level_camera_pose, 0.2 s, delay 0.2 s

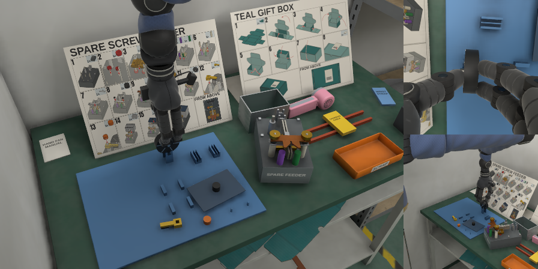R -88 627 669, 0 100 0, 41 0 -91, 13, tips 0 -18 176, 15 17 178, -15 17 178. Base. Camera 734, 0 69 73, 100 0 0
R478657417500600500541500409013t500500500i500500500m500500500 B500500500

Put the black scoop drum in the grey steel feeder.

R482640418501600500536500407000t500514494i500489496m500489496
